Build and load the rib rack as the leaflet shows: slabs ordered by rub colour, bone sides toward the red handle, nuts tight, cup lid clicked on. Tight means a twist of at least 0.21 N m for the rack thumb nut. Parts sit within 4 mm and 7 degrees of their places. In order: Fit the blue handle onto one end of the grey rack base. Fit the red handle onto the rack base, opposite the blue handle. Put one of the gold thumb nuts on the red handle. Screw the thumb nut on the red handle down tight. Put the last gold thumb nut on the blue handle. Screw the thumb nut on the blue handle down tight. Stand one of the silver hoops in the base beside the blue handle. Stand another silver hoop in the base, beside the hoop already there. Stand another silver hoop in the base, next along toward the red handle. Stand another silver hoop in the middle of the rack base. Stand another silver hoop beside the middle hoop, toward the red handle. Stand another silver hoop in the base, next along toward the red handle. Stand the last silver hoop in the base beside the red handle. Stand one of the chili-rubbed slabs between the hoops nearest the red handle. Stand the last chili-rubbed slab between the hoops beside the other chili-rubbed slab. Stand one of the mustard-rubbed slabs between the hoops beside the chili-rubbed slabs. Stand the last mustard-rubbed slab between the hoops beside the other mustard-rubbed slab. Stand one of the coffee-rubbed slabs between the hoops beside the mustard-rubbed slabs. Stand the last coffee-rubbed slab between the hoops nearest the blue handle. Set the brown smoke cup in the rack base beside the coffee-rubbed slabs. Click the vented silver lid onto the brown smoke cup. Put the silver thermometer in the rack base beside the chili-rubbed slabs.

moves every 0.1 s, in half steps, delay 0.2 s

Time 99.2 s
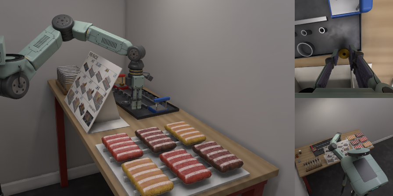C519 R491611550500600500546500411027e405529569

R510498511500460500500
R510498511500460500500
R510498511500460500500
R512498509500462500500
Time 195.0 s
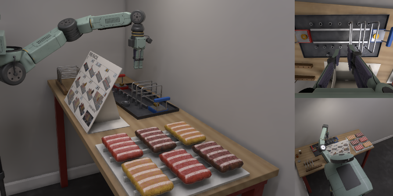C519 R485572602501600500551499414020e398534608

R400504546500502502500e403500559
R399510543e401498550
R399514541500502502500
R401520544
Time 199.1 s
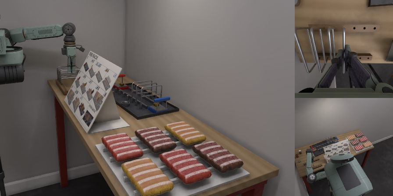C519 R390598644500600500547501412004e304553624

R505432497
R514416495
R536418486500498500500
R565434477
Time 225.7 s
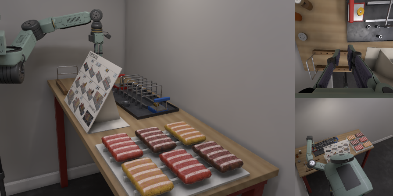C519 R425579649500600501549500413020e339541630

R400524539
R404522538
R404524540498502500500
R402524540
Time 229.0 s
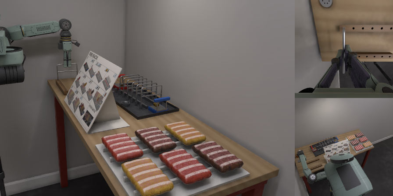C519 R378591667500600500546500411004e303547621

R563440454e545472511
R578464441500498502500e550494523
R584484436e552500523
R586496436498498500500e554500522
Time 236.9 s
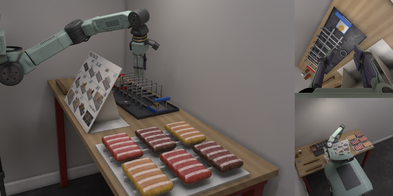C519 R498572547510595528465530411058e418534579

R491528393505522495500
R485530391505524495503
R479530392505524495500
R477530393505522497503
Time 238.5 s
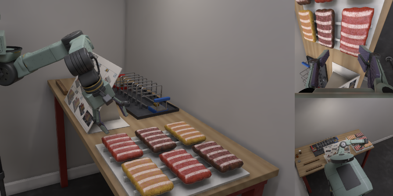C519 R474596458541587526425549455079e427542530

R500530475
hold
hold
hold
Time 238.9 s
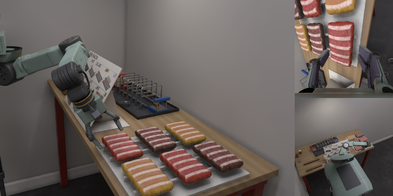C519 R472602450544586524424550459079e427545524

R502502500
R509514504
R516528510
R521536513500502500500
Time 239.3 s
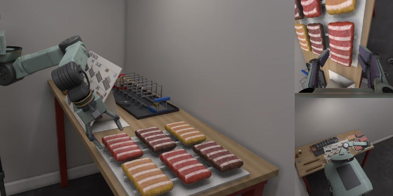C519 R473603451544587524424550459079e427546525

R522538512
R520532511
R517524508
R516518510
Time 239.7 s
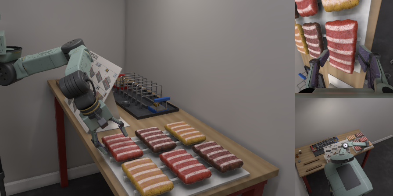C519 R478611453544587523423550460079e429549526

R515514508500500500460
R509508504500500500460
R504504501500500500460
R502500500500500500460
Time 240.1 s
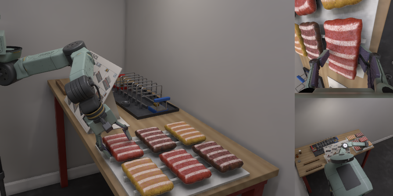C519 R480614455544587523423550460072e430551527

R500500500500500500460
R500502500500500500490
R500504502500500502490
R501506502497500503490
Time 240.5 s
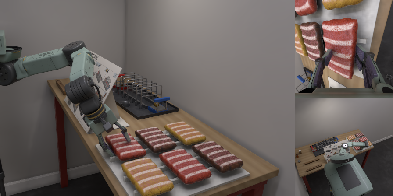C519 R480613455546586524424552460058e430551527

R501508502497500503490
R502508500499500504490
R502510500499500506490
R501512502496500507490
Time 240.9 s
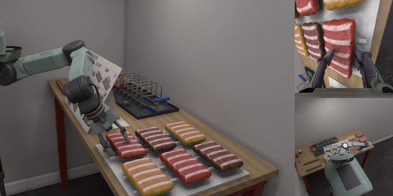C519 R480612455547585524425553461052e429550527

R501514502496500507490
R501516502496500507490
R503516503498500508490
R503518503498500508490
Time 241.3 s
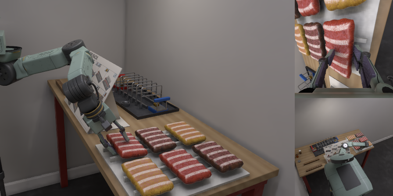C519 R480611454547585524425553461049e429550527

hold
R503518503
R503514503
R503508503
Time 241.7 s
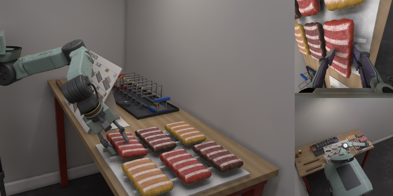C519 R480611454548584525425554461049e429550527

R501506502
R502504500496500507490
R502502500
R500498500
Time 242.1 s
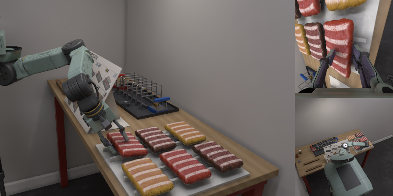C519 R480610454547585524425552461046e429549527

R500494500499500504490
R500488500499500504490
R500482500500500502490
R500480500500500502480
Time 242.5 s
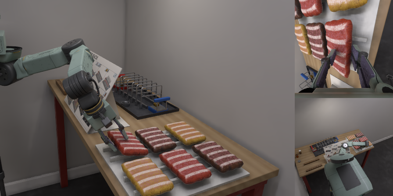C519 R480608454546585524424552460039e429548527

R498470500
R498460500
R500454500
R500452500500500500500
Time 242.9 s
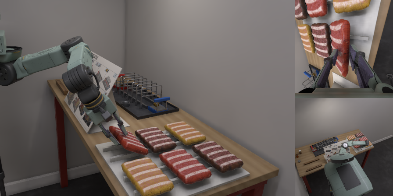C519 R480600455546585524424552460028e428545527

R498450500500500498500
R500446500
R503426505500492500500
R503408513498484501492
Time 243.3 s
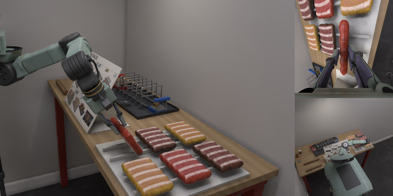C519 R480591455546585524424552460025e426541527

R510402533497476503500
R519412556497474505500
R529432577494470507500
R533450592492466506500
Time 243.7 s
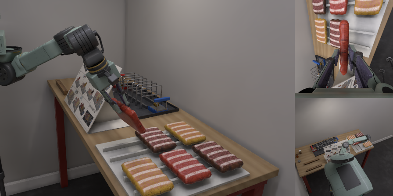C519 R482573461539588529430548448025e422535525

R537466602492464506500
R536478604494468507500
R538488604495472505500
R537494600495474505500
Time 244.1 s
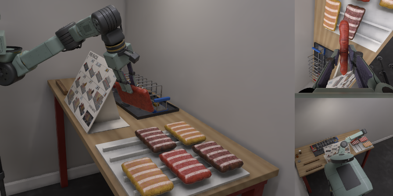C519 R490565482526591531442540429025e423533534

R523496565497484503500
R508498525500494500500
hold
hold
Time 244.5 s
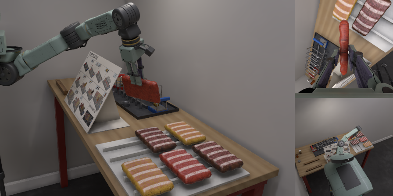C519 R495564496520593531450537421025e424533541

R514498545498490501500
R528500589495480503500
R530500614493476504500
R522500612493476502500
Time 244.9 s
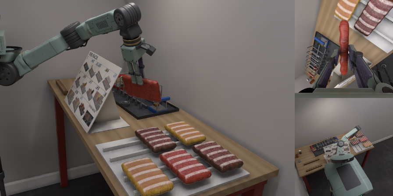C519 R498565504517594531456535418025e425533545

R514498611493478502500
R508498609495480503500
R503498614495478503500
R497498613496478501500
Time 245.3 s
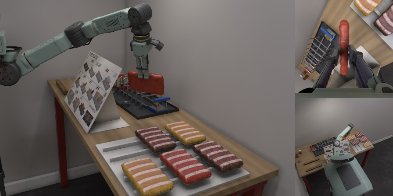C519 R501565531509596528471529409025e424534560

R491498611494480501500
R487496612494480501500
R483498613491474502500
R482498607491470502500
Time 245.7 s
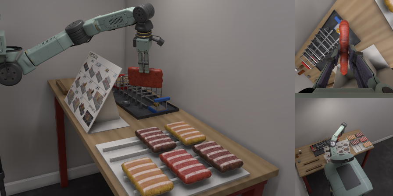C519 R500565553505597524483525405025e419533576

R478498608491468502500
R475498609490468500500
R471498608490470500500
R470498608492470500500
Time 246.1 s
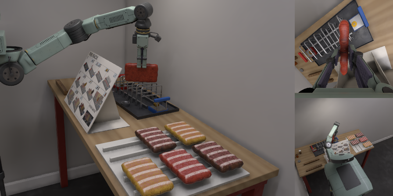C519 R496566576500599517505517402025e413534589

R468498607492472500500
R466500605492472498500
R463500608492472498500
R464498604492474498500
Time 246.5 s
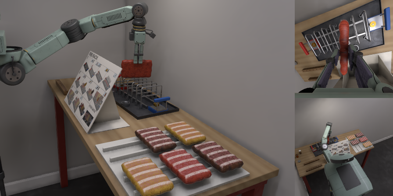C519 R489566599497599510527510404025e405535601

R462498604493474496500
R461498602493474496500
R463498594493478496500
R468498579495482497500
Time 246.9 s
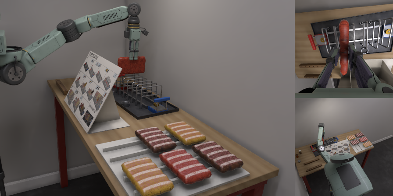C519 R481566621499600503545503411025e397536610

R480498549498488500500
hold
hold
hold
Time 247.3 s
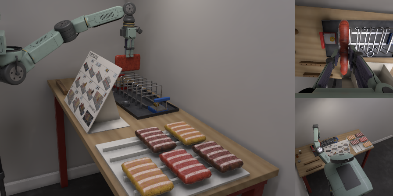C519 R476566632500600500553500415025e394537613

R498496500
hold
R500508500
R500530500499500498500
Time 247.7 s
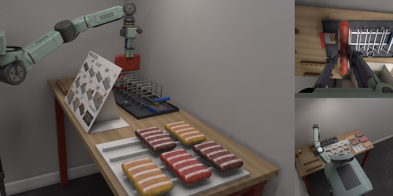C519 R476566632499600500553501415025e394537613

R500554500
R498570500
R500574500
R500570500
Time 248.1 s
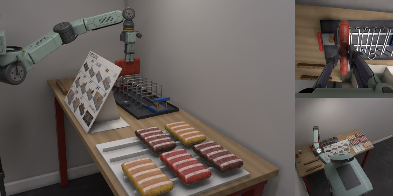C519 R476579632501600500553500415025e391541618

R500558500
R498540500
R498518500
hold
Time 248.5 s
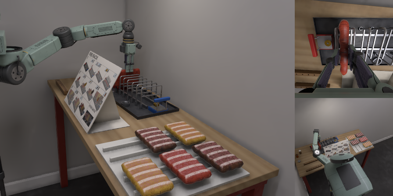C519 R476590632500600500553500415025e388547622

R500498500
hold
hold
R500500500500500500510
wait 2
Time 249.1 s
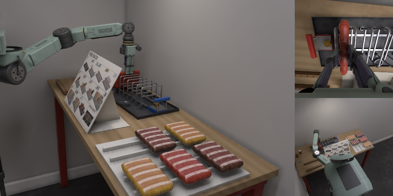C519 R476591632500600500553500415025e388547622

hold
hold
R498500500500500500490
hold
